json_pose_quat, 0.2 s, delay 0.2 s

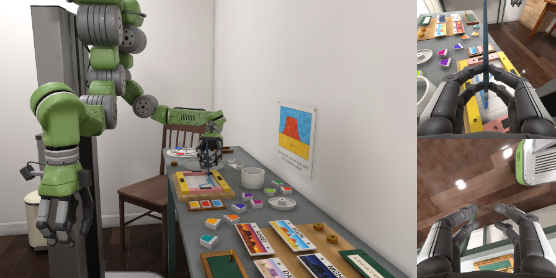R 115 -596 96, 0 0 -100, 18 98 0, 30, tips 18 -23 147, 18 22 146, -18 23 147, -18 -23 147. L 402 -48 95, -14 -86 -50, -99 17 -1, 3, tips 19 8 146, 18 -11 145, -18 -10 145, -18 10 146. Base. Camera 381 -1184 413, 2 98 -20, 100 -2 1
{"right": {"position": [0.115, -0.596, 0.096], "rotation": [0.001, -0.089, -0.996, -0.001], "gripper": 0.030, "thumb": [0.018, -0.023, 0.147], "index": [0.018, 0.022, 0.146], "middle": [-0.018, 0.023, 0.147], "ring": [-0.018, -0.023, 0.147]}, "left": {"position": [0.402, -0.048, 0.095], "rotation": [0.381, 0.557, -0.662, 0.325], "gripper": 0.003, "thumb": [0.019, 0.008, 0.146], "index": [0.018, -0.011, 0.145], "middle": [-0.018, -0.010, 0.145], "ring": [-0.018, 0.010, 0.146]}, "base": [0.000, 0.000, 0.000]}

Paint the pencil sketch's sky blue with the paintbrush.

{"right": {"position": [0.116, -0.596, 0.096], "gripper": 0.029, "middle": [-0.018, 0.022, 0.146], "ring": [-0.018, -0.023, 0.146]}, "left": {"position": [0.369, -0.049, 0.093], "rotation": [0.383, 0.557, -0.662, 0.323], "gripper": 0.000, "thumb": [0.018, -0.016, 0.132], "index": [0.018, 0.027, 0.119], "middle": [-0.018, 0.026, 0.122], "ring": [-0.018, -0.026, 0.124]}}
